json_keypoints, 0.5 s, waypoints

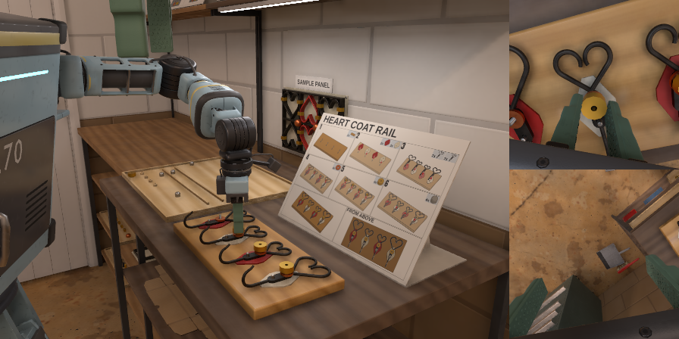R 380 -336 458, 0 0 -100, 0 100 0, 110. L 443 196 57, 1 0 -100, -1 -100 0, 26. Base. Camera 453 -714 457, 3 96 -29, 100 -4 -2
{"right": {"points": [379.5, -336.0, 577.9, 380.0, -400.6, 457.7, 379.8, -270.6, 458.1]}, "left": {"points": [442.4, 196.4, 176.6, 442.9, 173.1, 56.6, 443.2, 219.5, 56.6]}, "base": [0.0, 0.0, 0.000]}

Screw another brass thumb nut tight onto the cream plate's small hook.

{"right": {"points": [379.5, -335.9, 578.0, 379.9, -400.6, 457.8, 379.7, -270.6, 458.2]}, "left": {"points": [441.4, 196.6, 176.6, 441.5, 165.9, 56.6, 442.7, 227.2, 56.6]}, "base": [0.0, 0.1, 0.000]}
